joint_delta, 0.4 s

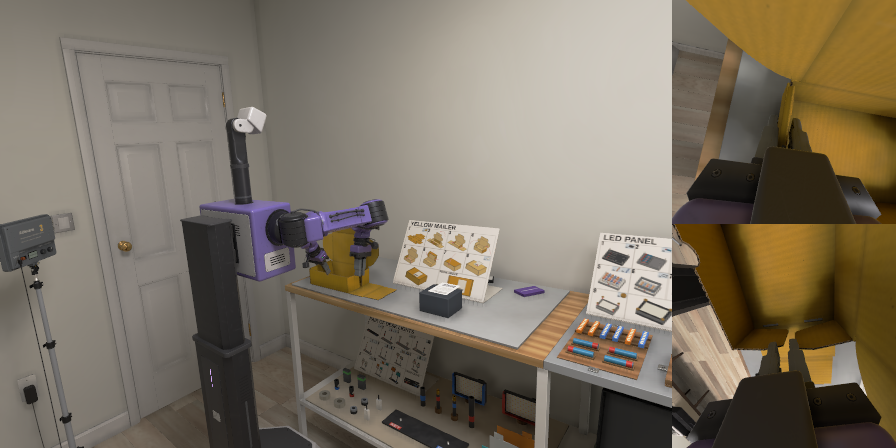R joints 95 29 67 84 -47 -92 -13, 510 -130 84, -17 0 -99, 98 2 -17, 16. L joints 89 35 66 107 -112 -74 111, 533 104 46, 51 1 -86, 2 -100 0, 19. Torso joints 804. Base. Camera -809 -1256 655, 71 67 -20, 68 -73 -6

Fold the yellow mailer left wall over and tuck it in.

R487494499481498504487503 L491492496477502515484488 T499 B500500500
